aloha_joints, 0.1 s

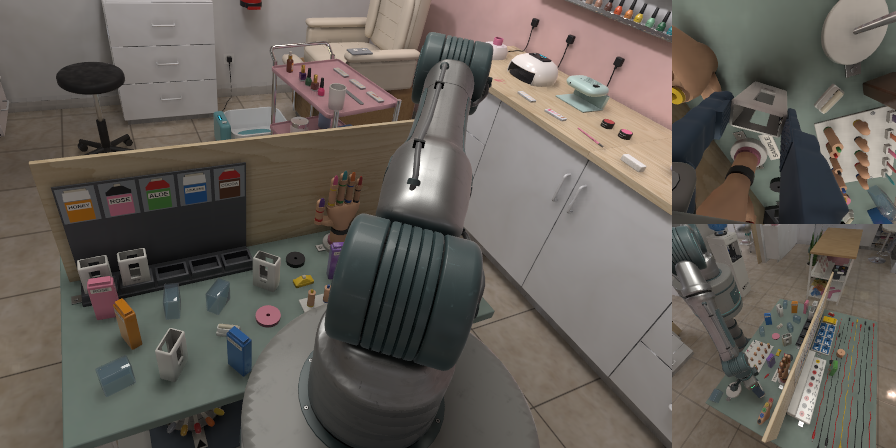R joints 63 75 73 7 33 -101, 337 -561 84, 6 4 -100, -53 85 0, 60. Torso joints 412. Base. Camera -98 290 878, 46 -62 -63, -74 -67 12
[1.099, 1.302, 1.267, 0.131, 0.582, -1.767, 0.67, 0.412, 0.000, 0.000, 0.000]

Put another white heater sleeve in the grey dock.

[1.098, 1.286, 1.280, 0.130, 0.586, -1.760, 0.60, 0.412, 0.000, 0.000, 0.000]
